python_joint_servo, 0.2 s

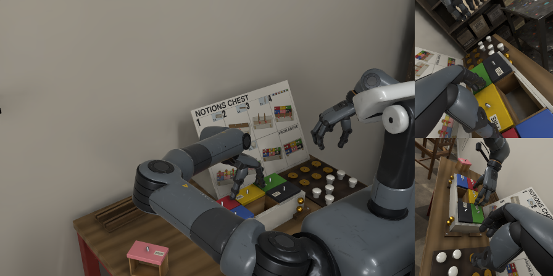R joints 11 82 9 110 112 -80 -35, 496 -351 209, 0 2 -100, 48 88 2, 43, tips 17 17 124, 26 77 125, 6 77 124, -13 40 67. L joints 90 39 -85 90 112 -45 -21, 561 -91 106, -5 0 -100, -12 99 1, 94, tips 17 10 123, 29 -101 125, 6 -100 125, -13 -42 58. Torso joints 590. Base. Camera -333 623 936, 73 -47 -50, -54 -84 0
right.servo_j([0.192, 1.424, 0.151, 1.928, 1.954, -1.399, -0.616])
right.gripper.move(0.043)
right.move_thumb(0.017, 0.017, 0.124)
right.move_index(0.026, 0.077, 0.125)
right.move_middle(0.006, 0.077, 0.124)
right.move_ring(-0.013, 0.040, 0.067)
left.servo_j([1.572, 0.674, -1.487, 1.578, 1.948, -0.778, -0.372])
left.gripper.move(0.094)
left.move_thumb(0.017, 0.010, 0.123)
left.move_index(0.029, -0.101, 0.125)
left.move_middle(0.006, -0.100, 0.125)
left.move_ring(-0.013, -0.042, 0.058)
torso.move(0.590)
base.move(0.000, 0.000, 0.000)

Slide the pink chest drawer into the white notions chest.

right.servo_j([0.190, 1.424, 0.153, 1.929, 1.954, -1.399, -0.615])
right.move_thumb(0.017, 0.016, 0.123)
right.move_middle(0.006, 0.076, 0.125)
right.move_ring(-0.013, 0.040, 0.066)
left.servo_j([1.589, 0.696, -1.466, 1.595, 1.958, -0.804, -0.362])
left.gripper.move(0.096)
left.move_thumb(0.016, 0.011, 0.123)
left.move_index(0.029, -0.103, 0.125)
left.move_middle(0.006, -0.104, 0.124)
left.move_ring(-0.013, -0.041, 0.063)
